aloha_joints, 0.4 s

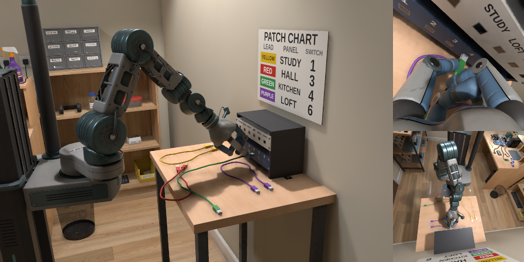R joints 60 -90 21 122 23 -1 113, 617 -19 911, 68 -6 -73, -2 -100 6, 8, tips 0 -11 158, -14 0 130, 0 16 160, 23 0 97. Torso joints 562. Base. Camera 233 -1149 1372, 18 94 -30, 98 -20 -4
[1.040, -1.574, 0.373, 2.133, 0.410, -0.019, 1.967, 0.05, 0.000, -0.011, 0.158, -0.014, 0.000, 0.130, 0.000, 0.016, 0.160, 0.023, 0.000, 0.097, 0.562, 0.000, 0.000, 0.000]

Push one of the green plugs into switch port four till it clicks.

[1.048, -1.559, 0.358, 2.132, 0.374, -0.002, 1.924, 0.00, 0.000, -0.003, 0.154, -0.018, 0.000, 0.127, 0.000, 0.000, 0.153, 0.024, 0.000, 0.098, 0.562, 0.000, 0.000, 0.000]
